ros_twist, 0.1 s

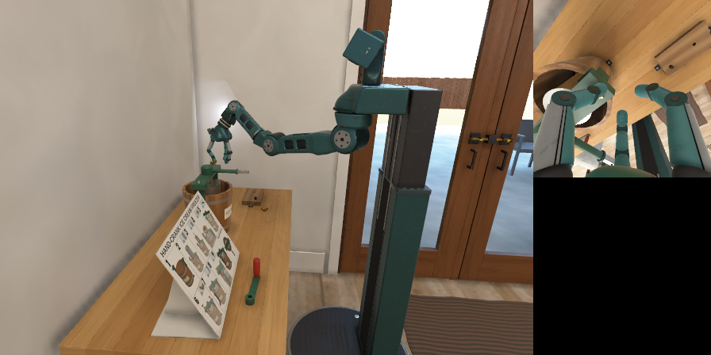R 600 -321 285, 0 0 -100, -95 -32 0, 47, tips 0 -35 154, 26 15 153, -26 15 152. Base. Camera 294 1113 710, 6 -94 -33, -100 -7 1

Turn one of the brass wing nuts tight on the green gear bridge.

twist: {linear: {x: -0.037, y: 0.088, z: -0.006}, angular: {x: 0.00, y: 0.00, z: 0.00}}
gripper: {position: 0.044}
thumb: {thumb_x: 0.000, thumb_y: 0.000, thumb_z: 0.000}
index: {index_x: 0.000, index_y: 0.000, index_z: 0.000}
middle: {middle_x: 0.000, middle_y: 0.000, middle_z: 0.000}
cmd_vel: {linear: {x: 0.000, y: 0.000}, angular: {z: 0.00}}
